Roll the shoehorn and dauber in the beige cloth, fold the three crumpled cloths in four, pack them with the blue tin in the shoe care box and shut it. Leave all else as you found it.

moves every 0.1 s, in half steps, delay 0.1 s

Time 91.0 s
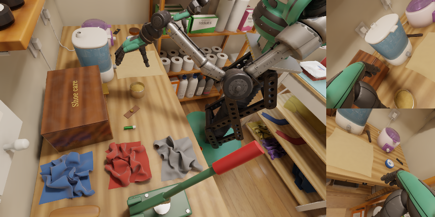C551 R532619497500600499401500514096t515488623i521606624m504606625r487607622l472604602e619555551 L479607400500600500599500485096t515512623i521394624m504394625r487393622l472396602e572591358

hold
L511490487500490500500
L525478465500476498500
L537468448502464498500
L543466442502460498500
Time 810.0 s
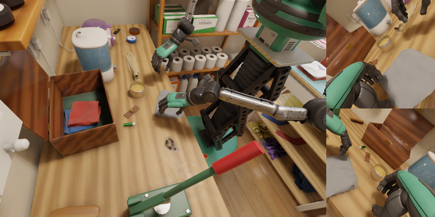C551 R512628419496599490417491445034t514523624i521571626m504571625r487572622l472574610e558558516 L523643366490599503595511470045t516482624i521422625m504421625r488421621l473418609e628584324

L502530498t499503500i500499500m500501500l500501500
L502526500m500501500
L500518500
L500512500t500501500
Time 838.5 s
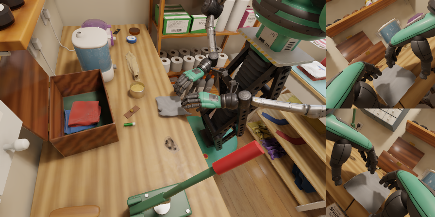C551 R541644395464585463431448450081t515499624i521595626m504595625r488595622l473595607e578583504 L547643376448584515584554492082t515502625i521405626m504405626r488405622l472404607e664584335

R502520498493500511500 L496524498499502510500e543534677
R502520500493500511500 L498522498499502510500e518522711
R500522498491498513500 L510528499501500514500e492506710
R485526491486498517500 L506536501502498520500e464502652
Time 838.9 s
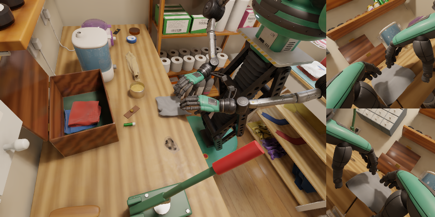C551 R541648394457580458435440452083t515498624i521596626m504596625r488597622l472597606e580585502 L547648376442580515580560491084t515503625i521404626m504404626r488404622l472402606e668589373

R472530485484500520500 L486534501502498524500e447510577
R462522480488500517500 L462520498502498522500e447518517
R460510478493500511500 L455510494501500514500e457518488
R466502481 L459502496e472516479
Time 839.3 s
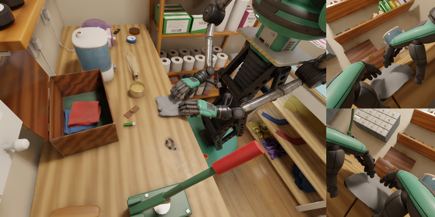C551 R534652391449571451443430458083t515498624i521596626m504596625r488597622l472597606e578588494 L542653376431571516571571493084t515503625i521404626m504404626r488404622l472402606e659591381

R477498488t500502500i500497500m500498500r500498500l500498501 L474498498t500497500i500502500m500502500r500502500l500502501e486510479
R491496495t500506501i500498500m500499500r500494500l500495502 L488494501t500496501m500501500e500504482
R500492500502500500500t500501500i500500499r500499500l500498501 L500492500500498498500t500501500i500499500m500500499r500500499e508500483
R504494502502500498500t500501500i500499500r500497500l500498501 L504492500t500497500i500503500m500504500r500503500l500503501e512498483
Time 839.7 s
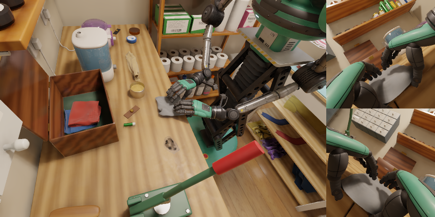C551 R531652389449571451443429458078t515501625i521594625m504595625r488593622l472594607e577588493 L538652376431571516571571493080t515501625i521406626m504405625r488405622l472404607e657593377

R502494504502500498500t500508501i500496501m500497500r500496500l500497501 L504494500500500496500t500499499m500505500r500505500l500504502
R502494502502500498500t500503500i500495500r500498500l500498501 L504494500t500498499m500505500
R502494502502500498500t500503500i500495500m500495500r500496500l500497501 L504494500t500497500i500504500m500505500r500505500l500505502e512498483
R504494504502500498500t500501499m500495500r500496500l500496501 L504494502500500498500t500495500m500505500r500505500e512498481
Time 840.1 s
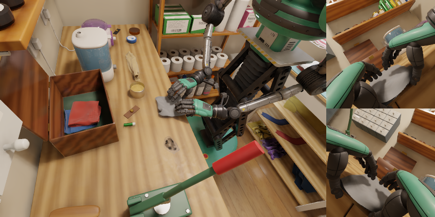C551 R532651389450572452442431457071t515505625i521589625m504592625r488590622l472592608e577588494 L539651375432572515572569493073t515499624i521409626m504411625r488411622l472409609e660592374

R504494504502500498500t500502500i500495500m500495500l500493501 L504494502t500495500i500504500m500505500r500505500l500506501e512498481
R504494504502500498500t500503500m500495500r500496500 L506494499500500496500t500496500i500504500m500505500r500505500e511498487
R504494502t500504500i500495500m500495500r500496500l500495500 L506494497t500496500i500504500m500505500r500505500e509498489
R504494502502500498500i500495500m500495500r500495500 L504494500t500496500i500504500m500505500r500504500l500503499
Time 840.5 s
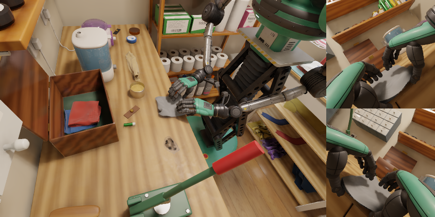C551 R533650390451573453441432456062t515508625i521584625m504585625r488585622l472584609e578587496 L540650375434573515573568493062t515493625i521415626m504417625r488417622l472415610e662592371

R504494502502500498500t500507500i500495500m500495500r500495500l500496500 L504494502500500498500t500492500i500504500m500505500r500505500l500503500
R504494504502500496500t500504500i500495500m500495500r500495500l500497500 L504494500500500496500t500496500i500504500m500504500r500504500l500504500
R504494504502500496500t500504500i500495500m500495500r499495500l500496500 L504494500500500496500t500496500i500504500m500505500r500505500l500505500
R502494504504500498500t500504500i500495500m500495500r499495500l500496500 L504494500500500496500t500496500i500505500m500504500r500504500
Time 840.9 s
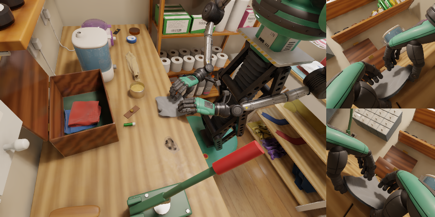C551 R534649391453575454439434455050t515513625i521578625m504579625r488578622l473580609e578587498 L541649375435575515575566493051t515487625i521419626m504423625r488422622l472420609e664591369

R502494502504500498500t500508500i500495500m500495500r500495500l500496500 L504492500500500496500t500492500i500505500m500505500r500505500l500504500
R502494502502500496500t500504500i500495500m500495500r500495500l500496500 L504494500500500496500t500496500i500505500m500504500r500504500l500505500
R504494502502500496500t500504500i500495500m500495500r500494500l500496500 L504494500500500496500t500496500i500506500m500505500r500505500l500505500
R504494502502500496500t500504500i500495500m500495500r500495500l500495500 L504494500499500494500t499496500i500506500m500505500r500505500l500505500
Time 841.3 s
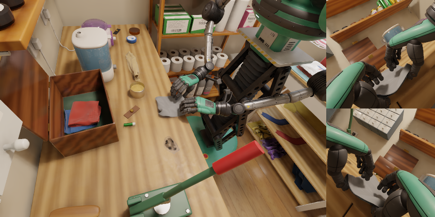C551 R534647391454577455438436454038t515519625i521572625m504573625r487572622l473574609e578586499 L542648375437577515577564493039t516481625i521426626m504428625r488428622l472426609e665591365

R502494504504500496500t500508500i500495500m500495500r500494500l500495500 L504494500t499492500i500506500m500505500r500505500l500505500
R502494504504500496500t500505500i500495500m500495500r500495500l500495500 L504494500499500494500t500495500i500506500m500505500r500505500l500505500
R504496504504500496500t500507500i500495500m500495500r500494500l500495500 L506496499499500494500t500493500i500506500m500505500r500505500l500505500
R506498503504500496500t500505500i500495500m500495500r500494500l500495500 L506496499497500494500t500495500i500506500m500505500r500505500l500505500
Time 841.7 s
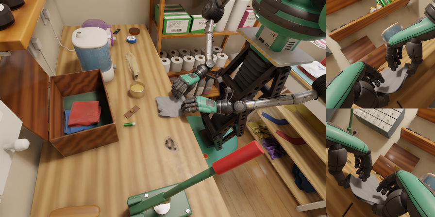C551 R535647392457579457436439453025t515526625i521565626m504566625r487565622l473568609e578586500 L543647375441579515579561493025t515475625i521434626m504435625r488434622l472432609e666590359

R506498503505500493500t500505500i500495500m500495500r500494500l500495500 L506498499499500494500t500495500i500506500m500505500r500505500l500505500
R504498504505500493500t500505500i500494500m500495500r500494500l500495500 L506498499499500492500t500495500i500506500m500505500r500505500l500506500
R504498504503500494500t500505500i500494500m500495500r500494500l500495500 L506498499499500492500t500495500i500507500m500505500r500505500l500506500
R502498502502500498500t500505500i500494500m500494500r500494500l500495500 Lt500495500i500507500m500505500r500505500l500506500
